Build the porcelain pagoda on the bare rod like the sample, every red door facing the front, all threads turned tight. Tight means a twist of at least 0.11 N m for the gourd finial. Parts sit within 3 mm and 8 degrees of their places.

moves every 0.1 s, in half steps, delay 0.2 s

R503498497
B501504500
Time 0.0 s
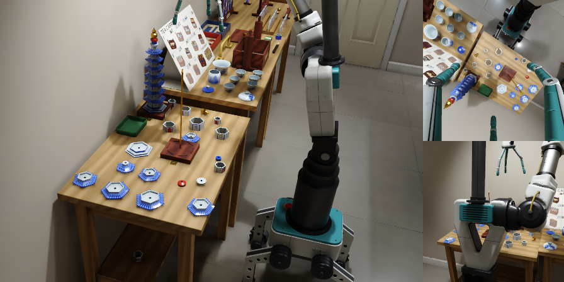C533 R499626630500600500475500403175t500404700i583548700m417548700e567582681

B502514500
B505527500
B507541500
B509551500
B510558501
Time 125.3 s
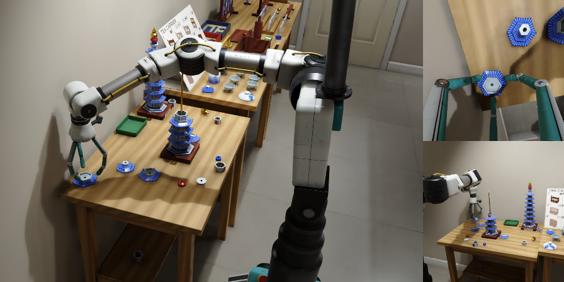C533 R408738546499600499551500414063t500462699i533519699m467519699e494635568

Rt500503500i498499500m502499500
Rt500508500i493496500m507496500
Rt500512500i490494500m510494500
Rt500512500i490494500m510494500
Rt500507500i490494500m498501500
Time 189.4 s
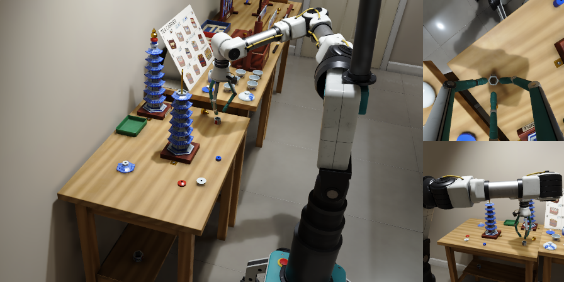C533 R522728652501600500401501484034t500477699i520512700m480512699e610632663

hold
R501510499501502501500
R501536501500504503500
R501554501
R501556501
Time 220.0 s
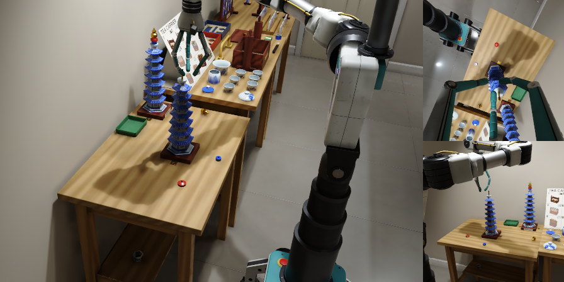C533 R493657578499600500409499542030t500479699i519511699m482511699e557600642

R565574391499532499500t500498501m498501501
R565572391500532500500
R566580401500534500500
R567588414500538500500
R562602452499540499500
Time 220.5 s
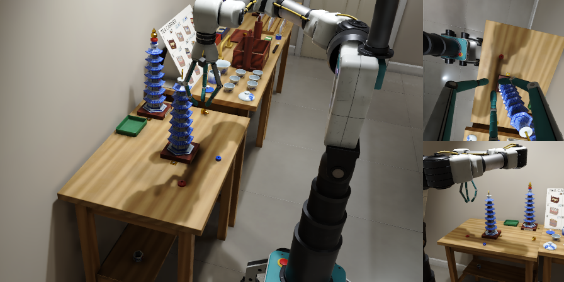C533 R506672557500600500421500561028t500480700i517510699m483510699e548605636

R554610495497544500500
R543614539497542500500
R534608570499540501500
R526602588500536500500
R521596599500534500500
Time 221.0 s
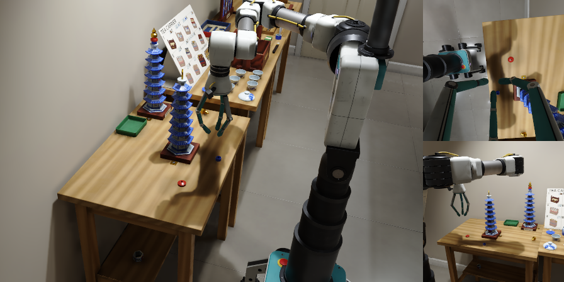C533 R516694552500600499442500581028t500480700i517510699m482510699e552619639

R518594605500534500500
R516592606501532501500
R515592599501530501500
R512594588503526500500
R510588565501520499500
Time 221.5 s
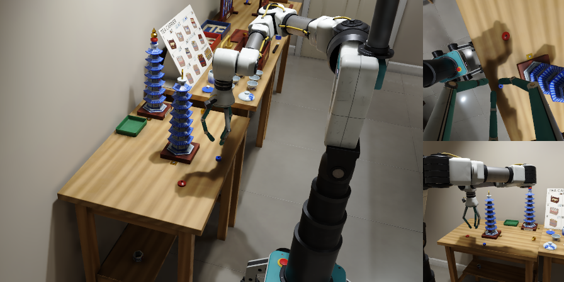C533 R521716575500600499465501594028t500480700i517510699m482510699e571629650

R506576541500512500500
R504554518
R501530507501502501500
hold
hold
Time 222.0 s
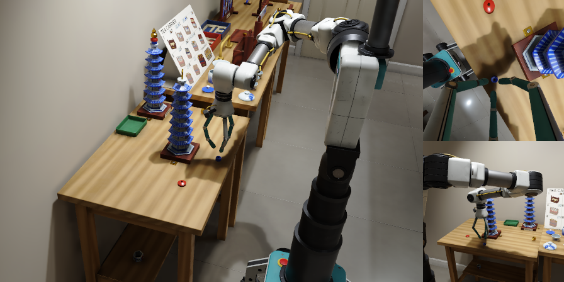C533 R522730584500600499474501596028t500480700i517510699m482510699e579634652

hold
R501522499e499504499
R501546499
R500558500
R500552497
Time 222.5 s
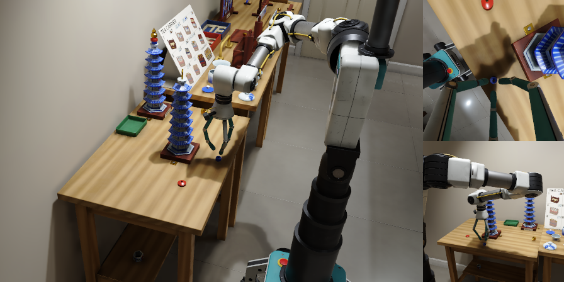C533 R522733584500600500474500597028t500480700i517510699m482510699e578635652

R501534499
hold
R501504499501500501500
Rt500503500i499499501m502499500
Rt500505500i497498501m504498500
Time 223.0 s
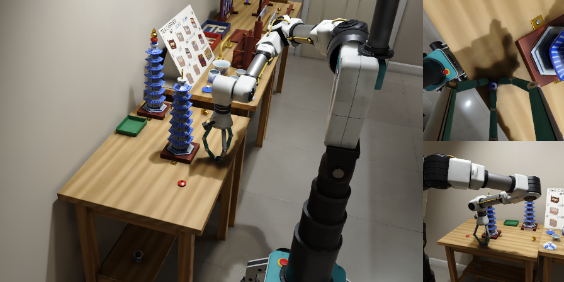C533 R522741584500600500474500597028t500480700i517510699m482510699e577639651

Rt500505500i496498500m504498500
Rt500505500i495497500m504498500
Rt500501500i495497500m500499500
Rt500502499i497498499m503498499
Rt500506498i493496497m508495497
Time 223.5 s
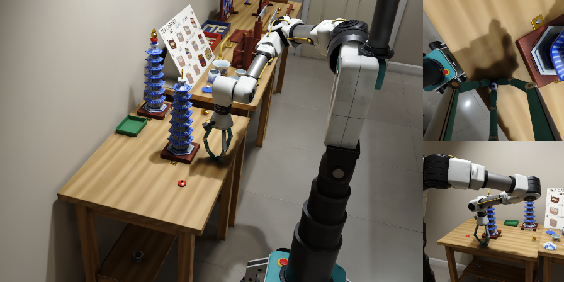C533 R522741585500600500474500597019t500485700i514508700m486509700e577639651

Rt500509497i491495496m512494496
Rm511494496
hold
hold
R501480499
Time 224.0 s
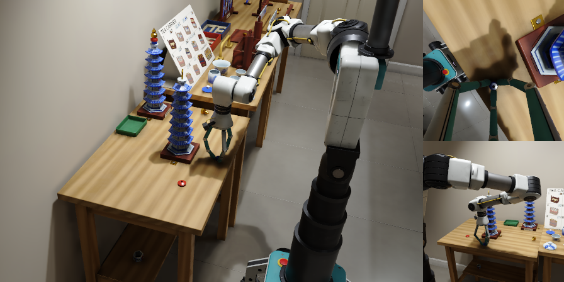C533 R522741585500600500474500597017t500486699i513508700m486508699e577639651

R501460499
R500428497
R500404497e507452516
R494382500
R492370500
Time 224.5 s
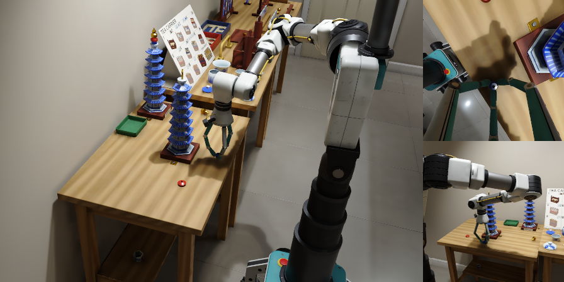C533 R522734585500600500474500597017t500486699i513508700m486508699e578635652

R489362500
R486358500
R483356502500502497500e497430506
R480356502
R473356504
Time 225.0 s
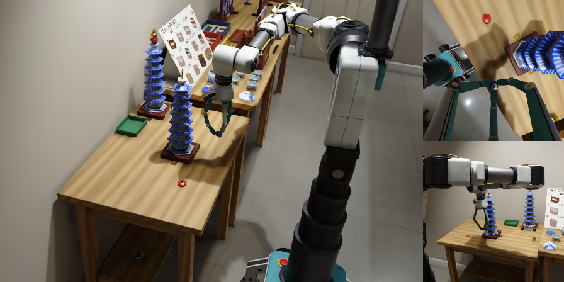C533 R519708585499600500474500597017t500486699i513508700m486508699e578622654

R469358505
R462360506500502500500
R456362506
R452364507e476436487
R447364509t500507498i490495496
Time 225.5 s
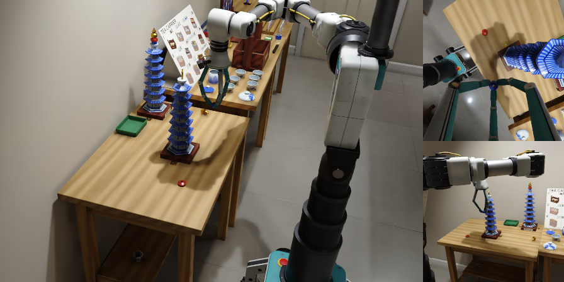C533 R512676587500600500475500597017t500486699i513508700m486508699e575609653

R443366510
R439376511
R420408515
R406446518
R409482518
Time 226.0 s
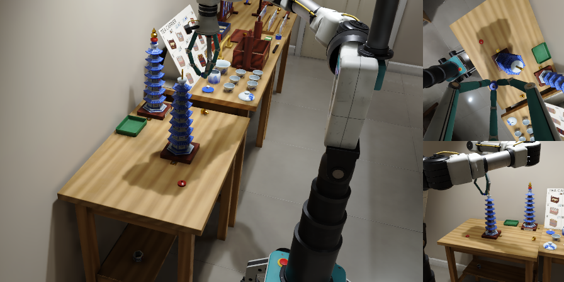C533 R501653590500600500476500597017t500486699i513508699m486508699e567598648

R425502514
R453508509501502501500
hold
hold
hold
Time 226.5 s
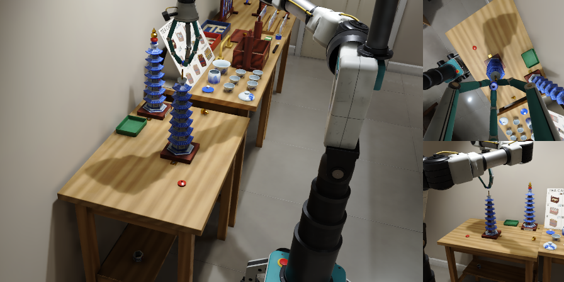C533 R485650593501600500476501597017t500486699i513508699m486508699e559598643

hold
R500508494503500500500
R500518494506500500500
R502526493
R500530494
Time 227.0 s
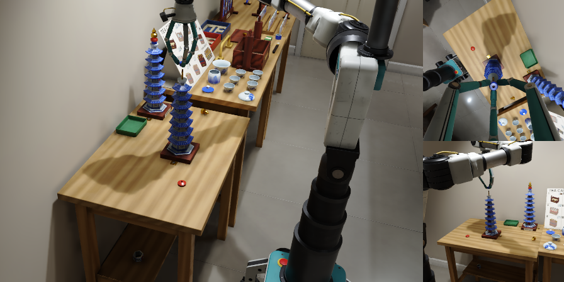C533 R485652593500600501476499597017t500486699i513508699m486508699e559598643

R502538496e501514504
R503548497e505520509
R503548497e507518507
R503538497
R501522499
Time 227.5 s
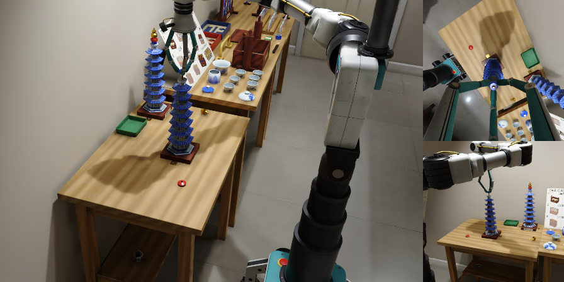C533 R485660593500600502476498597017t500486699i513508699m486508699e559601643

Rt500505498i493495497m508495497
Rt500502499i498498499m503498499
Rt500499500i500501500m499500500
Rt500499500i501501500m499501500
R502498496t500498500i501501500m498501500
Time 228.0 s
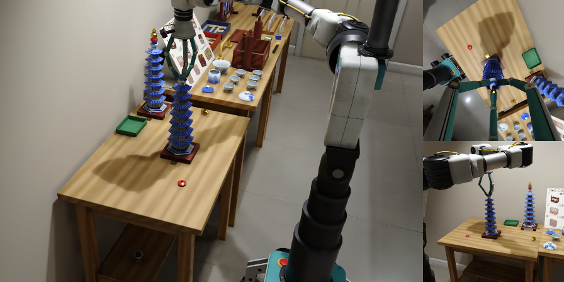C533 R485663593500600502476498597019t500485699i514508699m485508700e559602644

Rt500498500i502501500m498501500
R502498496t500497500i503501500m498501500
Rt500497500
hold
hold
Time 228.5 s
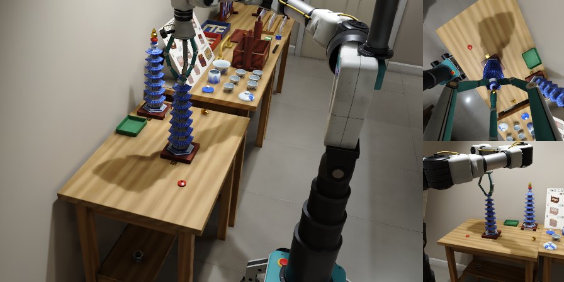C533 R485663593500600502476498597027t500480699i517510699m483510700e559602644

hold
R501466499
R503440494500498500500t500497500i503502500m497501500
R505434473500494500500t500495500i504502500m496502500
R508456448500488500500
R509506422500482500500
R511552404499478499500
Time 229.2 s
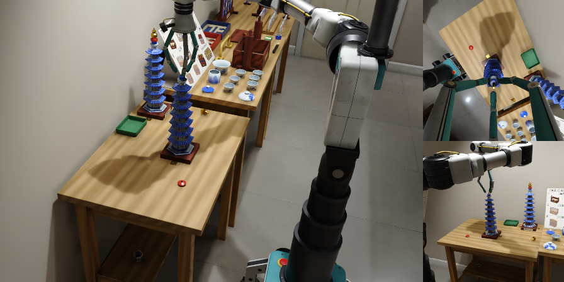C533 R485655591500600502475498597035t500476699i520512700m479512700e558599642

R512588400499476499500
R512606403499474499500e462548475
R510618410500474500500e464550474
R512624417499474501500
R510628424499474501500
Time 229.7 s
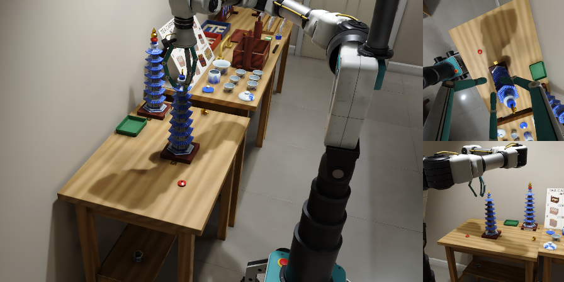C533 R487671571501600502458499591036t500475699i521512700m479512700e549605636

R510630429497474500500
R508632434497474500500
R508634437499474501500
R510634438499474501500e478570468
R510634441499474501500
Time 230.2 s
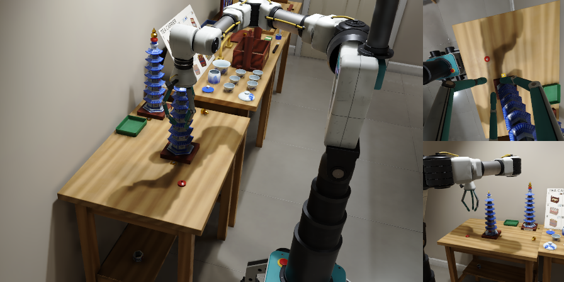C533 R488698557501600501442500582037t500475699i521512700m479512700e542620630

R507632446499476501500
R507626455499480501500
R505608468499486501500
R505584479
R503552489
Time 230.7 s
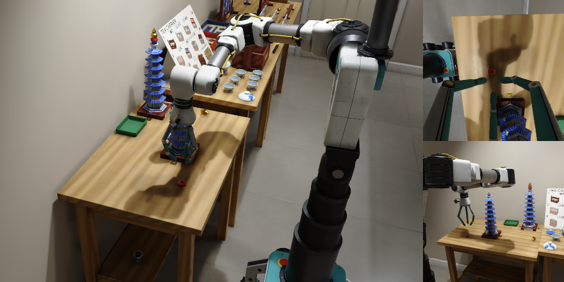C533 R489722548501600500431500572037t500475699i521512700m479512700e538634622

hold
R501508499
hold
hold
hold
